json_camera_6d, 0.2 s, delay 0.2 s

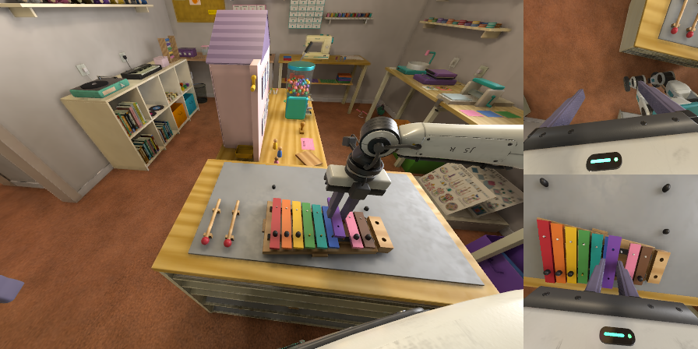R 220 114 512, -1 72 70, 99 9 -8, 27. L -415 170 226, 0 72 69, 97 -17 17, 128. Base. Head -14 44. Camera 538, 0 -72 -69
{"right": {"position": [0.220, 0.114, 0.512], "rotation": [0.115, -0.690, 0.715, 0.993, 0.086, -0.077], "gripper": 0.027}, "left": {"position": [-0.415, 0.170, 0.226], "rotation": [-0.242, -0.674, 0.698, 0.970, -0.169, 0.173], "gripper": 0.128}, "base": [0.000, 0.000, 0.000], "head": [-0.244, 0.768]}

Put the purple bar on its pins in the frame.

{"right": {"position": [0.243, 0.132, 0.510], "rotation": [0.102, -0.692, 0.715, 0.995, 0.071, -0.073], "gripper": 0.000}, "left": {"position": [-0.415, 0.170, 0.226], "rotation": [-0.242, -0.674, 0.698, 0.970, -0.168, 0.174], "gripper": 0.128}, "base": [0.000, 0.000, 0.000], "head": [-0.244, 0.768]}
